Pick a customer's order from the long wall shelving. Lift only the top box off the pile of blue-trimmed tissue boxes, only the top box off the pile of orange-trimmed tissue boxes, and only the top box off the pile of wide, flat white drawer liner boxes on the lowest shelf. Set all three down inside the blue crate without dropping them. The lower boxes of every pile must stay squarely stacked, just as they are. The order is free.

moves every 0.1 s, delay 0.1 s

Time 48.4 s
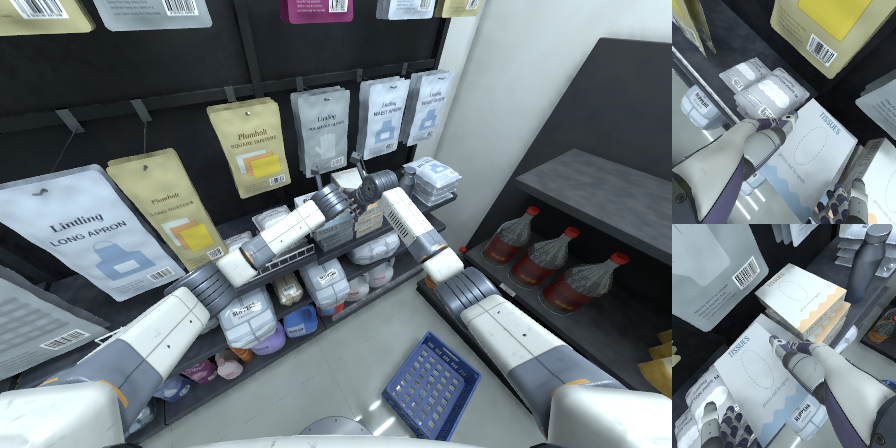C545 R499625396423563501540547578030t569587587i532627612m506638617r480629611l455607599e567603303 L490625391537564568588452496028t568412586i531374613m506363617r479370612l455393599e436600303 E500545

R484500526 L484500527
R485500524 L487501525
R485501519 L492500522
R487500508 L500500515
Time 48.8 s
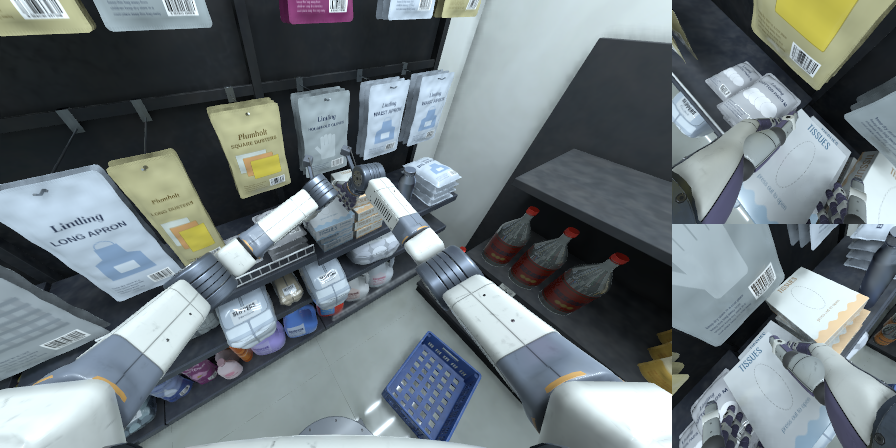C545 R492625406423563501540548578030t569587587i532627612m506638617r480629611l455607599e556593310 L484625402537564568588452496029t568412586i531374613m506363617r479370612l455393599e436596306 E500545

R488500499 L507500510
R490500495 L511499506
R490500494l500502497e501501499 L511499504501501500500
R491500495l500501498e503501500 L509500503l500500499
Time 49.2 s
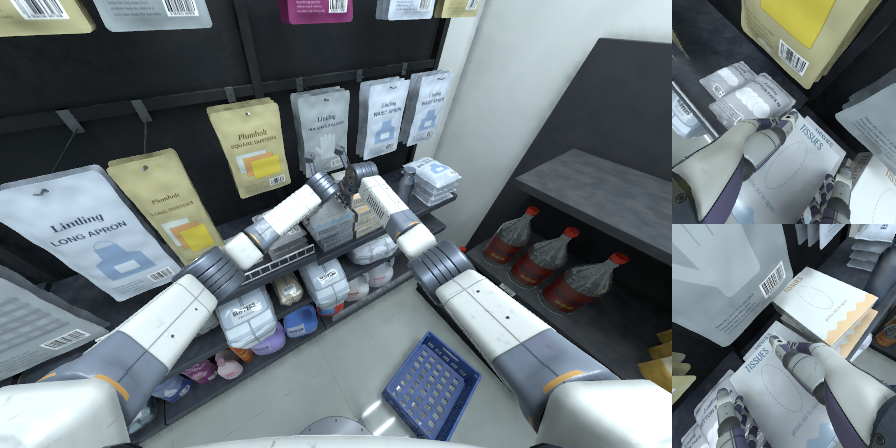C545 R489625407423564502541547578030t569587587i532627612m506638616r479629611l454611596e551591311 L485625405537564567588453497029t568412586i531374613m506363617r479370612l454389596e440594308 E500545

Rl500500498 Ll500500499
Rm499497502l500500498 Ll500500498
Rr500498502l500499498 Lr500501500
Rm500494504r500496503l500496501 L504499501r501502501l500500498
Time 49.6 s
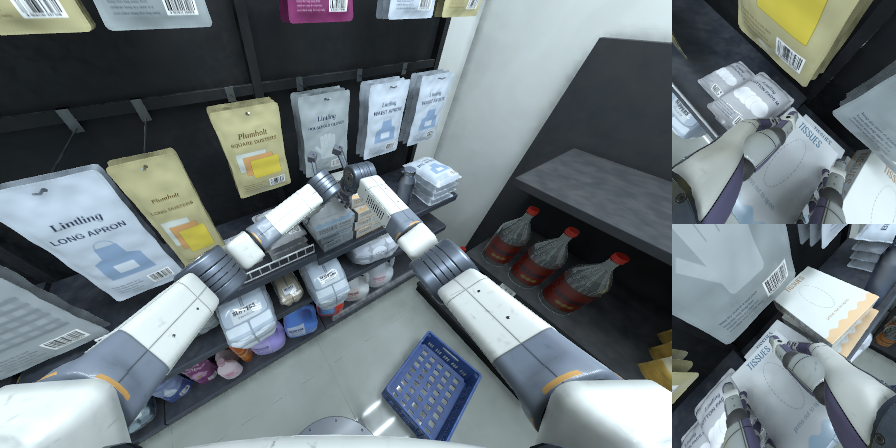C545 R488625406424564502541546578032t569587587i532627612m505641614r479632609l454614593e553591311 L486625406537564567588454496030t568412586i531374613m506360615r479368610l454387594e441593308 E500545

Rr500495504l500495502 Ll501503500
Rm500493505r501495504 Lm500505503r501504503l501504502
Rm500493505r501495504l501494504 Lr501505503
Rr501495504 Lm500506504r501506504l501504503
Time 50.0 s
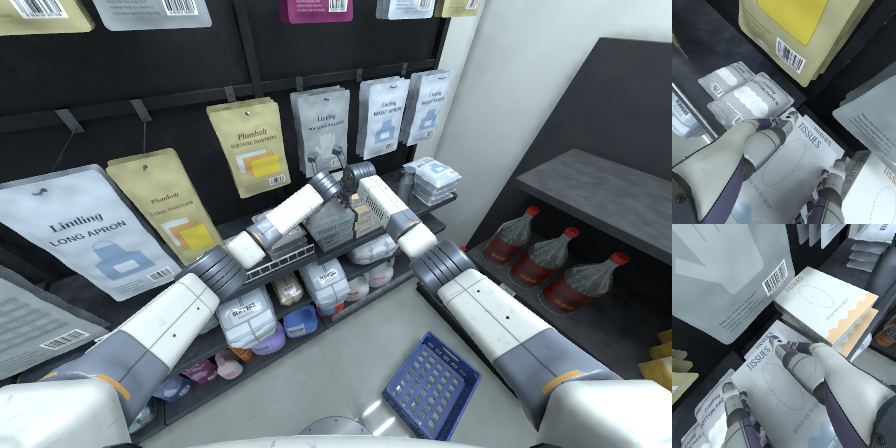C545 R488625406424564503542546578031t569587587i532627612m505640614r479631610l454611593e552591311 L486625406536564567589454496030t568412586i531374613m506360614r479368609l454387592e441593308 E500545

R496498497m501493505r501495504l502494505 L505497500l501505504
R496494496m501493505r501495504 L506493499m500506505r501506504l501506504
R499492491m501493505l502494505 L509490494m500506505l501506505e498497501
R503491483m501493505l502494505 L513489487m500507505r501506504l501507506
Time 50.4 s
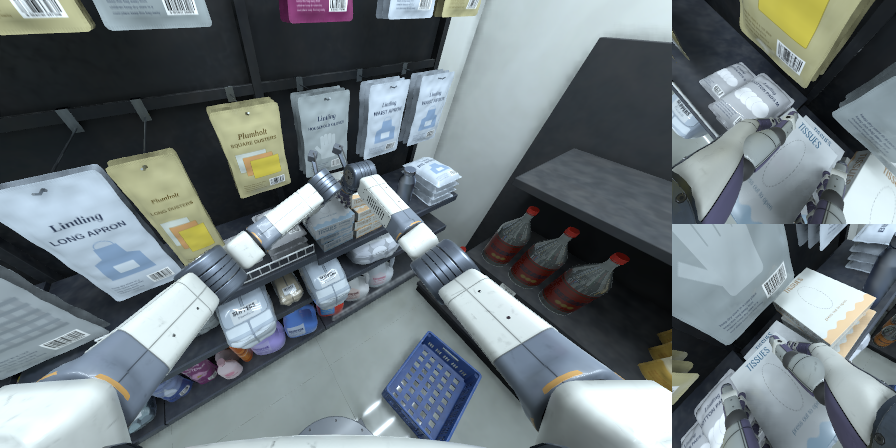C545 R488623406424565503542546578031t569587587i532627612m505638616r479630612l454609595e553591311 L486624405536564567589454496030t568412586i531374613m505361615r479369610l454388593e441593308 E500545

R507492475l501494505 L517490479r501506504l502507506
R509492469r501496502l501496505 L521492473r501506504l502507506
R512494468499501503500l501496504 L524493472501502498500m500506504r501505504l502507506
R515496467499504503500m500493504 L527494472501505498500l502507506
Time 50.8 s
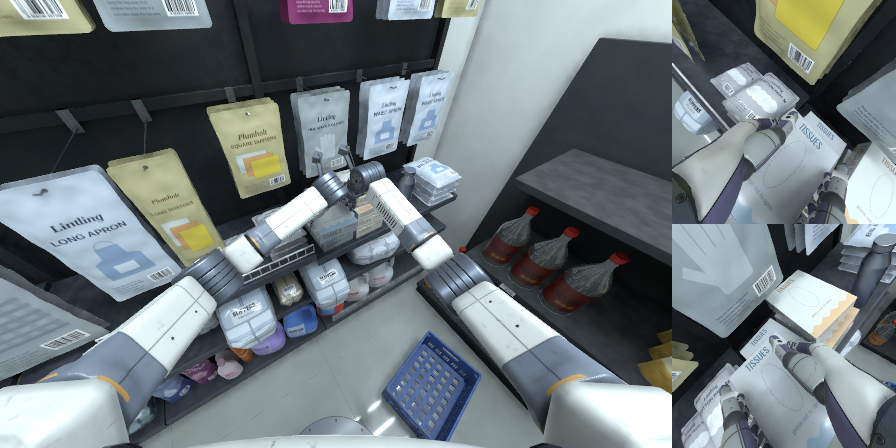C545 R493620397424565503543546578030t569587587i532627612m506638616r479629612l454610596e561597308 L491621397536565567589454496029t568412586i531374613m506362617r479371611l454389595e440595307 E500545

R520497467499508503500 L531495473501510498500e500507496
R523497467499511502500l502494504 L535496473501513498500l502508506e500506496
R526498468499513502500 L537497474501515497500e501506496
R527498468499515503500 L539497474500517497500e503506496
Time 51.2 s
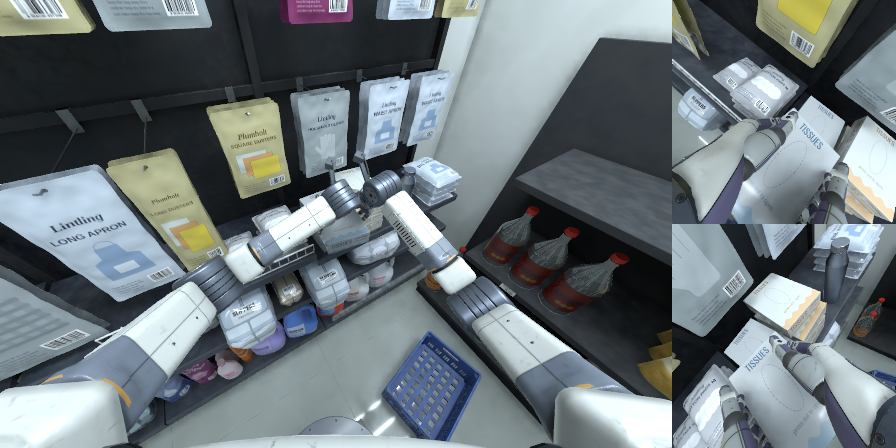C545 R504619386425565514553545572030t569587587i532627612m506638616r479629612l454610596e573606300 L502619386544565562588455485029t568412586i531374613m506363617r479371612l454390596e439598305 E500545

R528499468499516503500 L539497474500518497500m500505503l503508505e504506497
R528498468499516503500l502493504 L540497473501518497500e505505497
R527499469499515503500m500493505 L540498474501517497500e506505497
R527499469499515503500 L540498473500517497500l503508504e508504498
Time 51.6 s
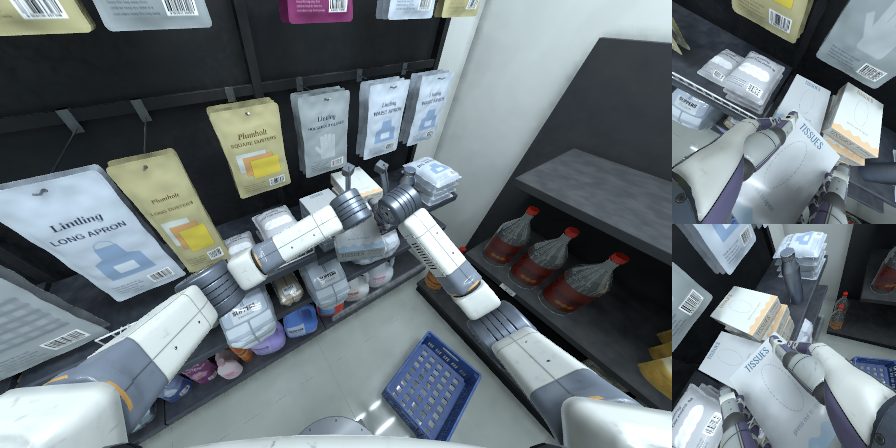C545 R518618376430565530567545558030t569587587i532627612m506638616r479629612l454610596e582612291 L515619376557565550582454466028t568412586i531374613m506363617r480371612l454390597e440600304 E500545

R527499469500516503500 L541498472500518497500r500503502e509503498
R527498470500516503500 L541497473500518497500m499504502
R524498473500514503500r501497502 L538497474500516497500
R520499476500512503500m500493504l502493505e511506482 L534497477500514497500r500503501
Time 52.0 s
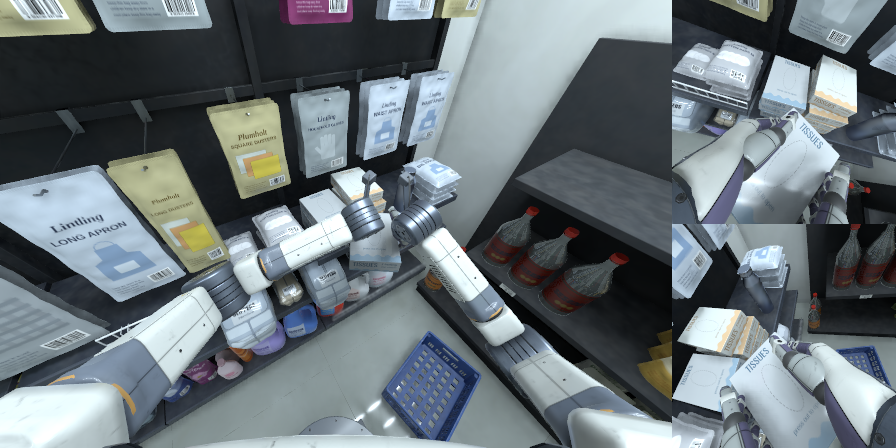C545 R532618365438565545579546542030t569587587i532628612m506638617r479629612l454610596e590617281 L529618365567565536572454448029t568412586i531374613m506363617r479371612l454391596e443600304 E500545

R512499485500508503500 L525498484500510497500m499504503l503508505
R502500493500504503500l502492505 L515499491
Lm499504503l503508506
Rr500497502 Lr500502502
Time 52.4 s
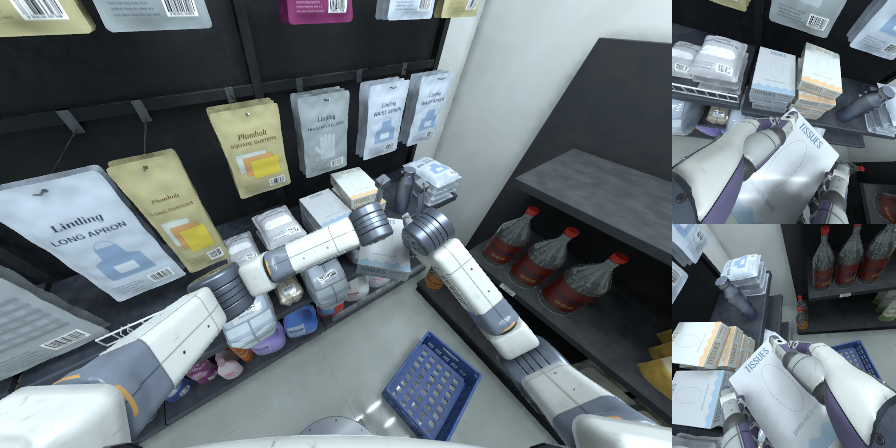C545 R538618360443565551582546533030t569587587i532628612m506637617r480629612l454610596e593618276 L535618361570565529567455441029t568412586i531374613m506363616r479371611l454391596e445601304 E500545

hold
Ll503509506
Rl502492505
Rm499494504r500498501 L507499497l503510506 B500500498
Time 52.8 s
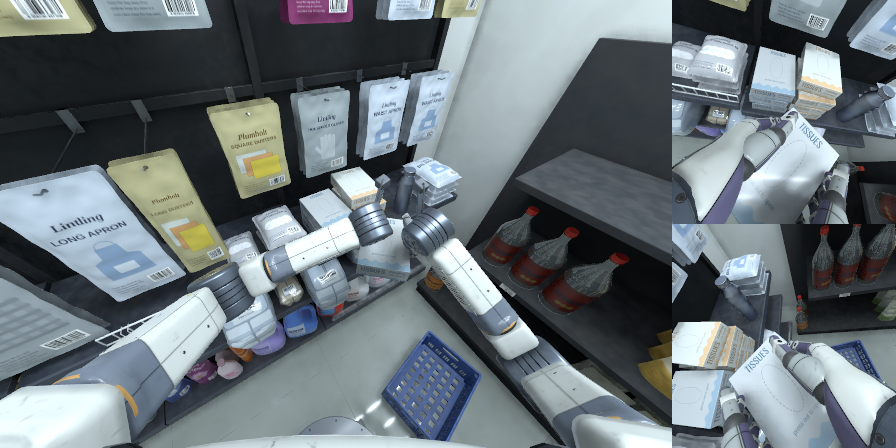C545 R538618360443565551582546533030t569587587i532628612m506637617r479629612l454609596e593618276 L535618361570565529567454441029t568412586i531374613m505362616r479370611l454390596e445601304 E500545

B500500495
Lm499505504 B500500493
Rm500494504 B500500491
Ll503510506 B500500488
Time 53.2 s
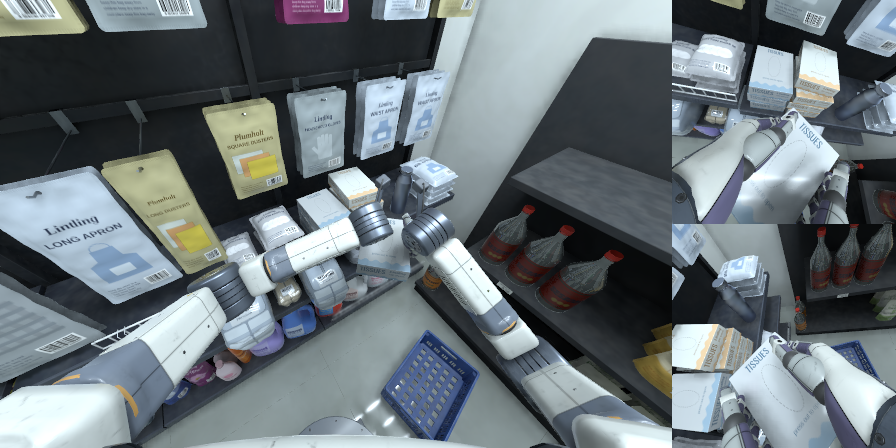C545 R538618360443565551582546533030t569587587i532628612m505637617r479629611l454610596e593618276 L535618361570565529567454441029t568412586i531374613m505362617r479371611l454390596e445601304 E500545

B500500486
Rm500494504 Lm500505503 B500500485
Rr501498502 B500500484
Rl503491506 Lm500504503l503510506 B500500484
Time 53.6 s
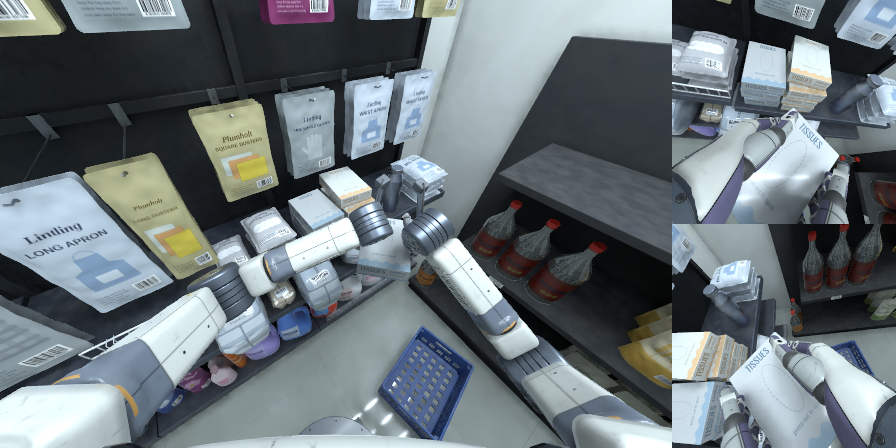C545 R538618360443565551582546533030t569587587i532628612m505638617r479629611l454610596e593618277 L535618361570565529567455441029t568412586i531374613m505363617r479371612l454391596e445601303 E500545

Rr501498502 Lr501502502 B500500484
B500500484
B500500484
B500500485
